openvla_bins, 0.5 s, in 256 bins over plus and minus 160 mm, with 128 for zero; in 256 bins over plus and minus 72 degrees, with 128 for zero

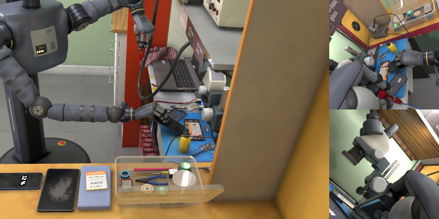R 4 41 1543, 81 52 28, 59 -73 -33, 1, tips 15 36 124, 21 53 125, 4 52 126, -12 49 120, -27 49 109. L -106 -282 1562, -10 83 55, -60 -49 64, 0, tips 15 -41 124, 25 -55 127, 6 -49 124, -10 -43 57, -22 -41 52. Camera 1711, 10 -83 -55

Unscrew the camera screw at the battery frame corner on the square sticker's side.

132 117 126 92 109 121 0 128 128 128 128 128 128 128 128 128 128 128 128 128 128 128 128 128 128 128 128 128 0 128 128 128 128 128 128 128 128 128 128 128 128 128 128 128
